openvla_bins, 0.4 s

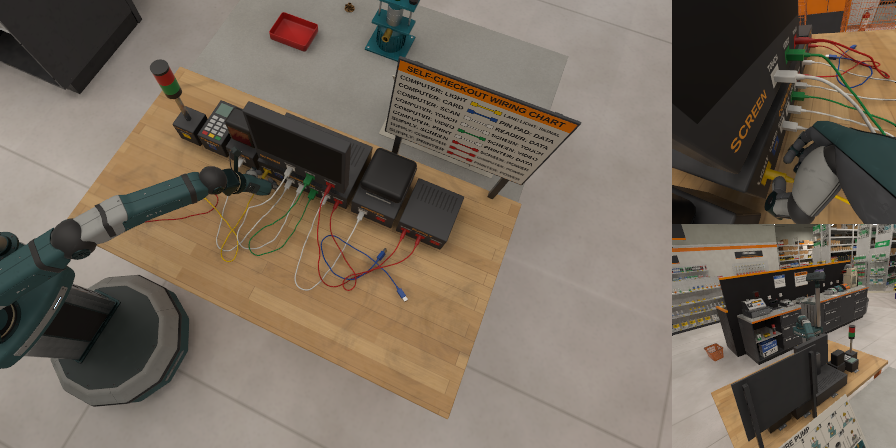R -227 -154 1331, 3 -42 91, 81 54 22, 12, tips 17 28 107, 17 67 108, 7 43 70. Base. Camera 2088, 0 -35 -94

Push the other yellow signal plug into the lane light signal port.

120 141 113 128 130 131 25 128 129 128 128 127 128 128 128 129 128 128 128
